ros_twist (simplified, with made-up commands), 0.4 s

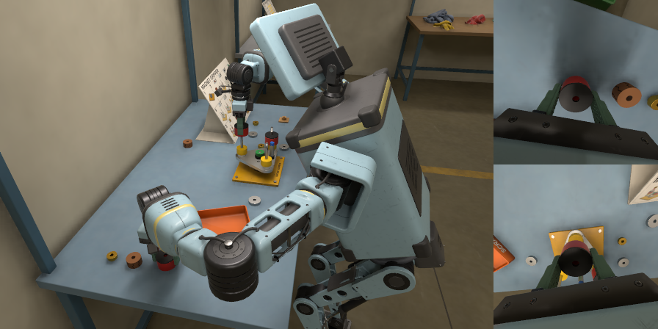R 462 -88 185, 0 0 -100, 30 -95 0, 53. L 459 440 24, 1 0 -100, 97 23 1, 54. Base. Camera -20 932 774, 34 -76 -56, -91 -41 -1

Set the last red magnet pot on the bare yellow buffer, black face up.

right_twist: {linear: {x: 0.001, y: 0.000, z: -0.081}, angular: {x: 0.00, y: 0.00, z: 0.00}}
right_gripper: {position: 0.042}
left_twist: {linear: {x: 0.000, y: 0.000, z: 0.000}, angular: {x: 0.00, y: 0.00, z: 0.00}}
left_gripper: {position: 0.042}
cmd_vel: {linear: {x: 0.000, y: 0.000}, angular: {z: 0.000}}
